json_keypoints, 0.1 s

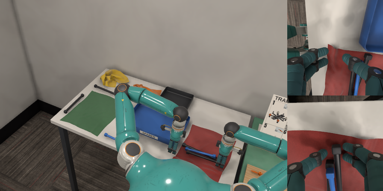R 416 -127 21, 0 0 -100, -100 -1 0, 29, tips 0 -24 146, 12 22 147, -12 22 147. L 342 107 80, 0 0 -100, 100 1 0, 26, tips 0 22 145, 12 -21 147, -12 -21 147. Base. Camera -567 -84 1163, 71 29 -64, 42 -91 5
{"right": {"points": [416.6, -126.5, 141.0, 440.8, -126.5, 21.0, 392.2, -126.9, 21.0], "thumb": [0.0, -23.5, 145.9], "index": [11.5, 22.4, 147.1], "middle": [-11.5, 21.9, 146.9]}, "left": {"points": [342.6, 106.9, 199.6, 365.4, 106.8, 79.6, 319.3, 106.6, 79.7], "thumb": [0.0, 22.5, 145.2], "index": [11.5, -20.7, 146.7], "middle": [-11.5, -20.8, 146.6]}, "base": [0.0, 0.0, 0.000]}

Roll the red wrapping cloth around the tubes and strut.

{"right": {"points": [416.6, -126.4, 139.1, 440.8, -126.4, 19.1, 392.1, -126.8, 19.2], "thumb": [0.0, -23.5, 146.0], "index": [11.5, 21.7, 146.9], "middle": [-11.5, 22.4, 147.0]}, "left": {"points": [342.6, 106.8, 199.5, 365.4, 106.8, 79.5, 319.3, 106.5, 79.6], "thumb": [0.0, 22.4, 145.0], "index": [11.5, -20.8, 146.6], "middle": [-11.5, -20.9, 146.6]}, "base": [0.0, -0.1, 0.000]}
